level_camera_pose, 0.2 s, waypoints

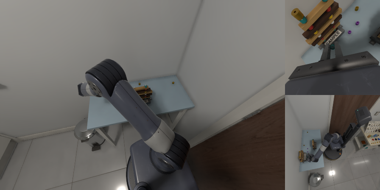R -267 600 526, 25 70 67, 94 0 -35, 17. Base. Head -14 53. Camera 719, 0 79 61, 100 0 0
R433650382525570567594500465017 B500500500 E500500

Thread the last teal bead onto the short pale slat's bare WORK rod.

R455639376536571561586500449000
